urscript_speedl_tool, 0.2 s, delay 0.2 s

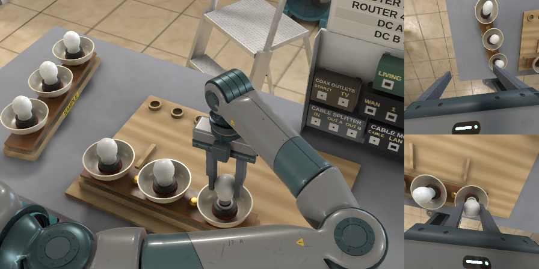R 44 901 769, 0 100 0, 93 0 -38, 46. L -590 712 1193, 0 100 0, 90 0 -43, 128. Base. Camera 1917, 0 70 72, 100 1 0

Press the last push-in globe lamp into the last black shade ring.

speedl(in_tool([-0.001, -0.003, 0.028, 0.00, 0.00, 0.00]), a=5) # right
rq_move(187) # right
speedl(in_tool([0.000, 0.000, 0.000, 0.00, 0.00, 0.00]), a=5) # left
rq_move(0) # left
set_base([0.000, 0.000, 0.00])
